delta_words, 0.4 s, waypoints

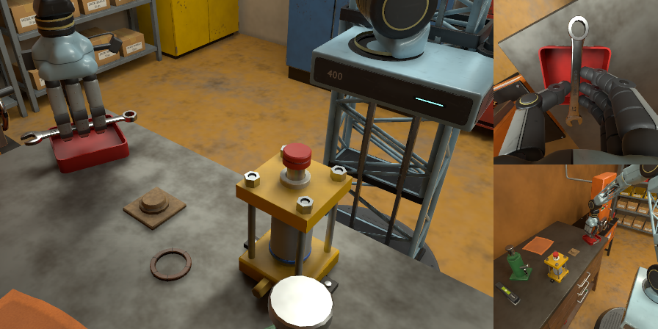R -316 438 747, 1 100 -2, 43 -2 -90, 12, tips 0 -20 175, 30 15 178, 0 15 178, -30 16 178. Base. Camera 1398, 0 58 81, 100 0 0

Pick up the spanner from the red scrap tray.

R right 33 up 26 near 14 close 12t500523489i500486495m500487495r500488495 B500500500
